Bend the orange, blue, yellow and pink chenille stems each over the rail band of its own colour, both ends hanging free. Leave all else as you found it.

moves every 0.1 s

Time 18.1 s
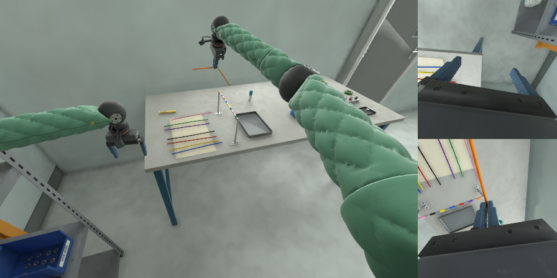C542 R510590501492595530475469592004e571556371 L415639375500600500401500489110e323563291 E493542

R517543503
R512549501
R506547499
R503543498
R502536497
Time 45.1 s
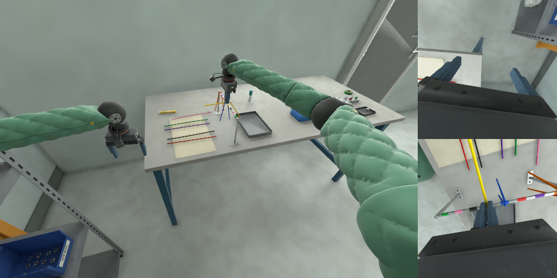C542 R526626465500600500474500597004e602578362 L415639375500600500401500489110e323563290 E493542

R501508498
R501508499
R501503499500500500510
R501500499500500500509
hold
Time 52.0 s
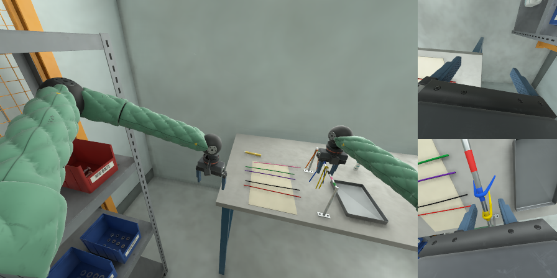C529 R646645415500600499596500473048e653595288 L502644396500600500409500541110e389534373 E524529

hold
hold
L517489495499496499492e512513508
L534480490497491498482e522512512
L546476489496488497500e535503515
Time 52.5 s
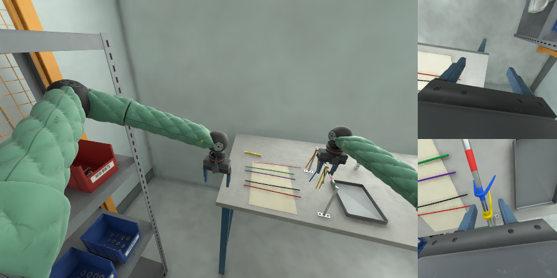C529 R646645415500600499596500473048e654595288 L511639393502600497406503533092e392536374 E524529

L551473490496487496488e538495514
R501499498 L552473492495486496500e539495513
L550474495495485496486e539498512
L551474500495483495500e541501512
L550476504494482494486e540502511
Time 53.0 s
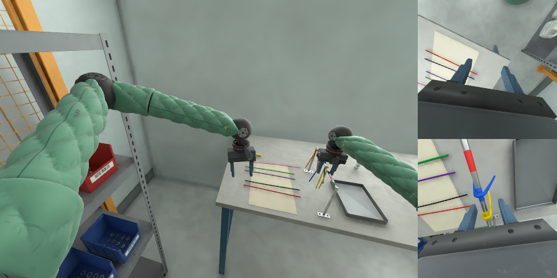C529 R645645415500600499596500473048e653595288 L538626392512599490401512504056e410532380 E524529

L546480508494483494500e536504509
L543482512494482495487e535505508
R499498499 L539486516494482495500
L536488519495483494488
L530493522495483495500
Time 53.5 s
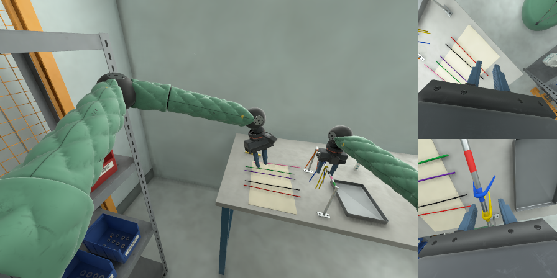C529 R645645415500600499596500473048e653595288 L560618400525596485407520470027e424532383 E524529

L528495525494482495500
L525498528494482494497e525516506
L522500530495482494500
L519503533495482495500
R500499498 L517506534495482495500
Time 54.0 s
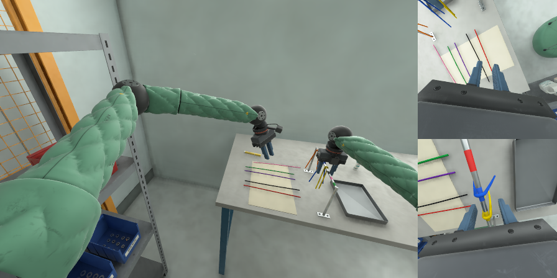C530 R645645415500600499596500473048e653595288 L573619417539591485424522439024e433538385 E524529

L515509536495482495500
L512513538495482495500e522526504
L510515539495483494500e524526504
L508517540495482494500
L506520540495482495500
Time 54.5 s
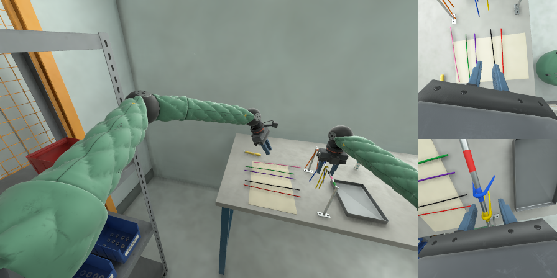C530 R645645415500600499596500473048e653595287 L579627438551585490451520415024e440547386 E524529

L504523540495482495500
R499498499 L503525540495482495500
L501528541495482495500
L500530539495482495500
L498533539495482495500
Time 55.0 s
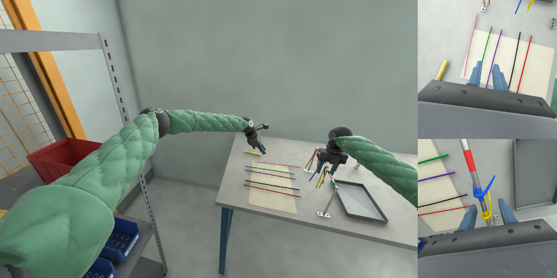C530 R645645415500600499596500473048e653595287 L581642460560580499483512402024e447562387 E524529

L498535538495482495500
L497537535495482495500e538543494
L496538532495483495500e540543491
L496536530496484496500
L496533524498489497500
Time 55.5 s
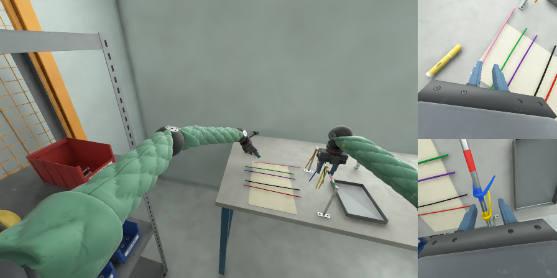C530 R645645415500600499596500473048e653595287 L580663479565575510514501401024e459579384 E524529

L497524515500495499500
L496514506
hold
L498497499
hold
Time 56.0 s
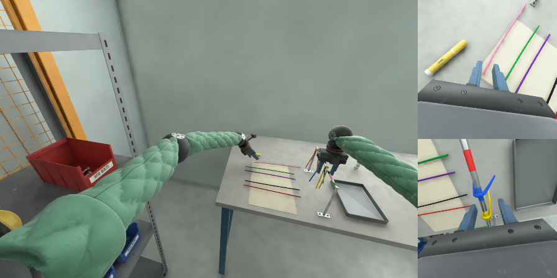C530 R645645415500600500596500473048e653595287 L580669482566575512516501401024e465586382 E524529

hold
hold
L500507498500500500495
L500515498
L499517496
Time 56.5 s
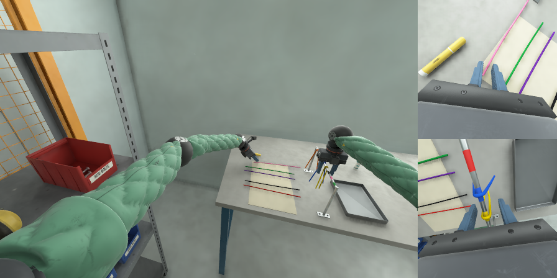C530 R645645415500600499596500473048e653595287 L580674482566575511516501401019e468589381 E524529

L498513497
L498506498501500500500
L499501497
hold
hold
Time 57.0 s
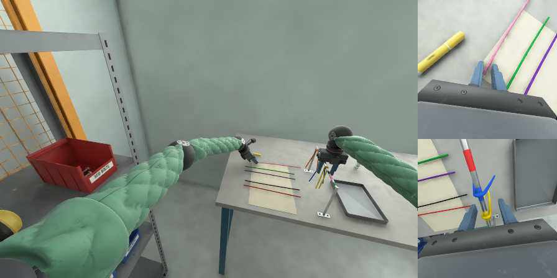C530 R645645415500600500596500473048e653595287 L580677482566574512516502401018e470592380 E524529

hold
L499498498
L500498498500500500482
hold
hold
hold
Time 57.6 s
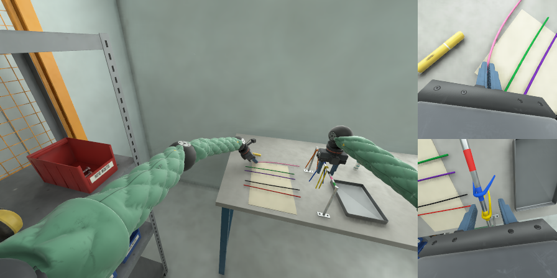C529 R645645415500600500596500473048e653595288 L580677483566574511516501401004e471593380 E524529

hold
hold
hold
hold
L499486497501502500500
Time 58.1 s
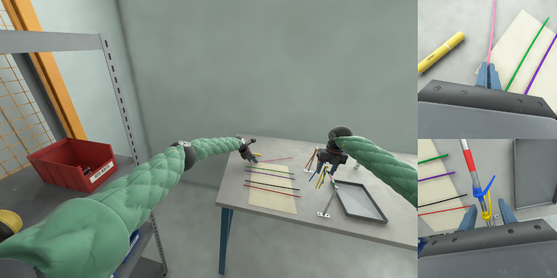C529 R645645415500600499596500473048e653595288 L580677483566575511515501401004e471593380 E524529

L498474495501504500500
L495464491501508500500
L493462486500511500500
L491467486500512500500
L492477487500510500500
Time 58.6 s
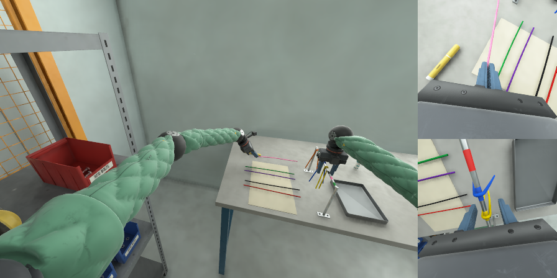C530 R645645415500600500596500473048e653595287 L578663478567575502501502400004e461584383 E524529

L495488491499506500500
hold
L500498498500501500500
hold
hold
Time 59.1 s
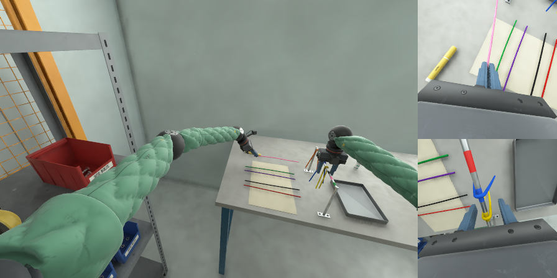C530 R645645415500600499596500473048e653595287 L577660476567574498495501400004e460583383 E524529

L498497498
hold
L498497498
L498496498
hold
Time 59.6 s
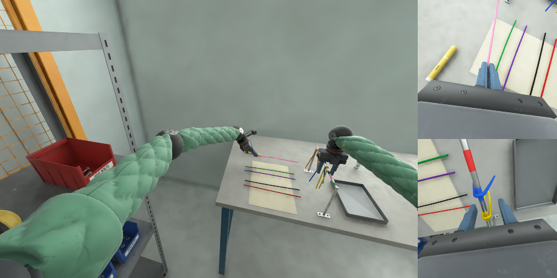C530 R645645415500600499596500473048e653595287 L577660476567574498495502400004e459583384 E524529

hold
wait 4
L495496490500501498500
L491494481499502496500
L486492474499504495500
R498498499 L485492469499506495500e479507499
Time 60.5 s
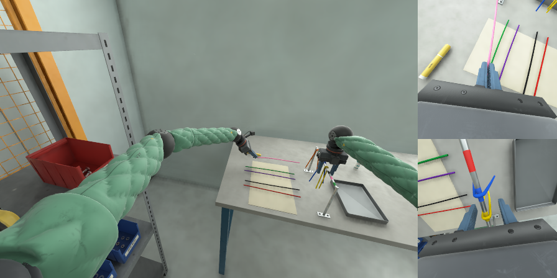C530 R645645415500600499596500473048e653595287 L574659469570571495492501400004e448582384 E524529

L484495466499506495500e479508499
R499498499 L484498466499507497500
L484505467500508499500
L485512468500508500500
R500499499 L487521473501506502500
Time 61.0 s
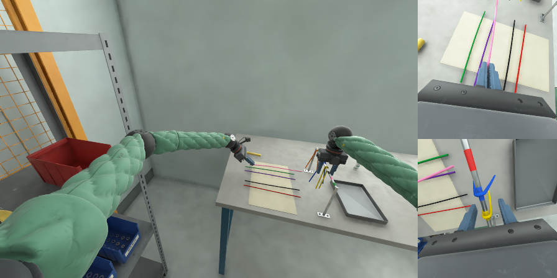C530 R645645415500600499596500473048e653595287 L566661452572568486480502402004e430583384 E524529

L490526480501504504500
L494527488501502504500
L496526492501501504500
L498521496
L499514499501500502513
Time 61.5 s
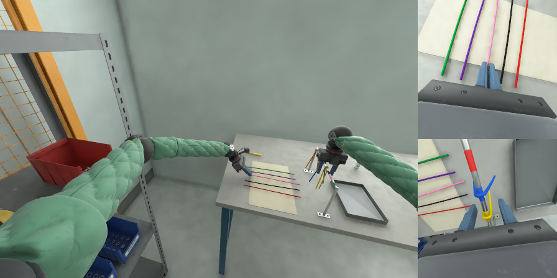C530 R645645415500600499596500473048e653595287 L562674446567572484476502403004e430588383 E524529

L499507499
hold
hold
R499498499 L500498498
hold
hold
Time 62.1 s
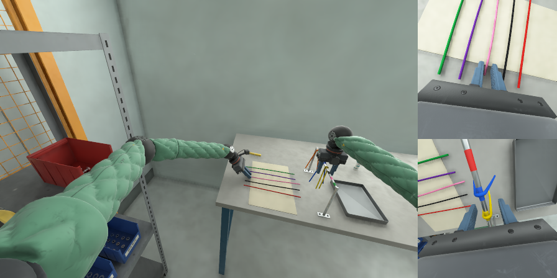C530 R645645415500600499596500473048e653595287 L562677446566573485476502403017e431589383 E524529

R500499499
L500498499
hold
hold
hold
L501498499
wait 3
R500484498500493500500 L495487502e509499501
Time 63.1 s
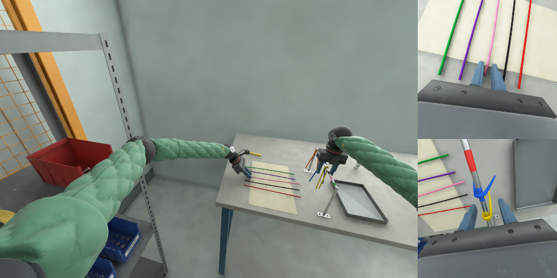C530 R645646415500600499596500473048e653595287 L563677447566573485476502403017e431589383 E524529

R499470499500486500500 L489475507500500500512e504493502
R498461499501482500500 L484467517e505492502
R495463500500481500500 L481467525500500500527
R492467503500481500500 L480468532
R485477506500481501500 L480473534500500500511
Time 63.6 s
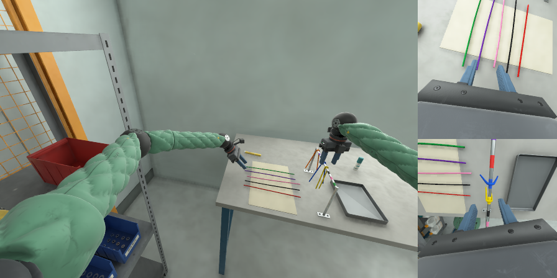C529 R643628416500600500600500504048e655587289 L554663458566573485476502403044e428581384 E524529

R482486507500481500500 L482478534
R479493508500481500495 L484481532500500500505
R475501509500481500500 L488484525
R472507510500480500493 L490487519
R471513511500481500500 L495492509
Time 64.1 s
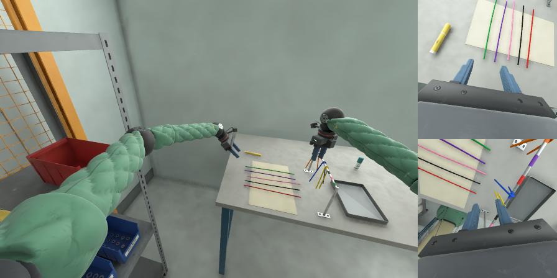C530 R631627421500600500592500539036e650584295 L547654473567573484476501403060e432580384 E524529

R469518512500481500494 L499496502
R468523512500481500500
R468527512500481501494
R468531513501481501500
R468533512501481500500
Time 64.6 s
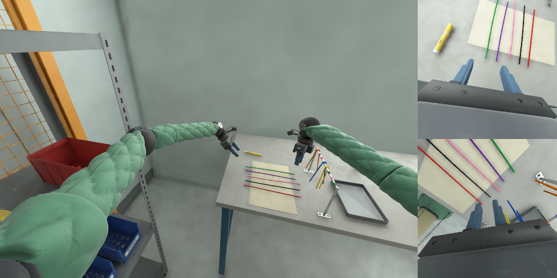C530 R614641429500600499572500570024e640589303 L546654474567573484476502403060e433580384 E524529

R470533512501481500500
R471532512500481500500
R472533510500481500500 L500497498
R473532510501481500500
R477529508501481500500
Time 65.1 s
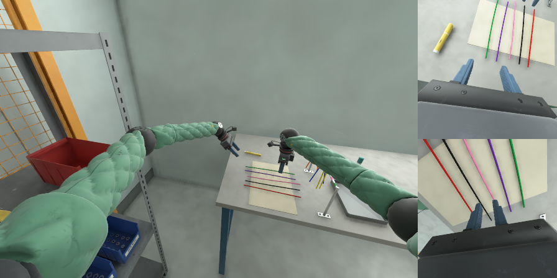C530 R600658435500600499546501589024e627595310 L546654474567573484476502403060e433580384 E524529

R479526507501481500500
R484522506500486500500
R487518504500492500500
R492509501
R498502499501499500500
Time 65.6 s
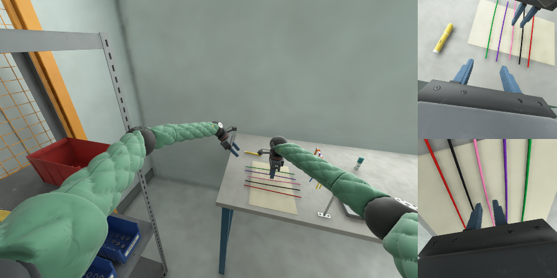C530 R591671439501600499522500597024e618599314 L547654474567573484476502403060e433579384 E524529

hold
hold
hold
R499507499
R499516498e475512510
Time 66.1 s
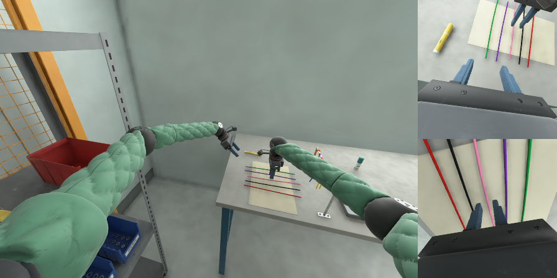C530 R591673439501600500522500598024e617600315 L547654474567573485476502403060e433580384 E524529

R499517498
R501512498
R501507498
R500502498
hold
